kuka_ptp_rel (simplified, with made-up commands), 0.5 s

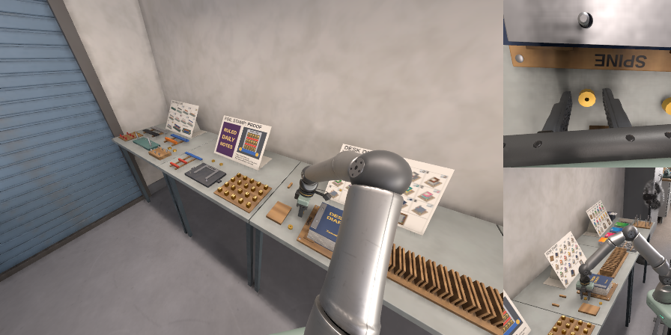R joints 40 38 26 99 -21 48 -57, 539 -191 14, 0 0 -100, -80 60 0, 40. Torso joints 473. Base. Head -9 34. Camera 20 137 654, 82 -12 -56, -15 -99 0

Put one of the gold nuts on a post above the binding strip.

GRIP(8.7)
